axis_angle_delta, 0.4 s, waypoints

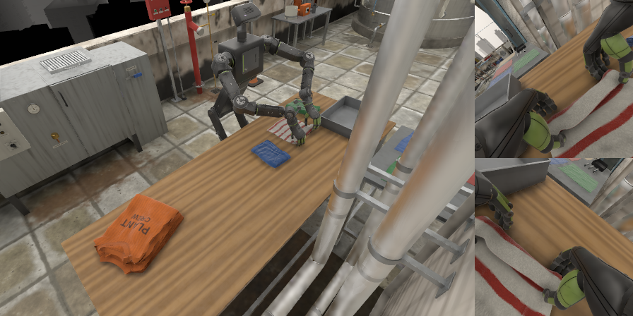R 590 -86 24, -28 10 -95, 95 15 -26, 40, tips 15 19 124, 21 74 125, 4 74 125, -12 75 122, -27 76 110. L 580 78 36, 3 -12 -99, -99 15 -5, 48, tips 15 -15 124, 21 -79 125, 4 -78 125, -12 -79 122, -28 -81 109. Base. Camera 1288 -1254 1113, -54 49 -68, 70 71 -4

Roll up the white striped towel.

right position: 0.0 0.0 0.0; gripper: 4.0; thumb: 0.0 0.0 0.0; index: 0.0 0.0 0.0; middle: 0.0 0.0 0.0; ring: 0.0 0.0 0.0; little: 0.0 0.0 0.0
left position: 0.2 0.0 -0.8; rotation: 0.00 1.00 -0.01 11.4; gripper: 4.4; thumb: 0.1 -0.4 0.0; index: 0.0 0.2 0.0; middle: 0.0 0.0 0.0; ring: 0.0 0.0 0.0; little: 0.0 0.2 0.0
base: 0.0 0.0 0.0
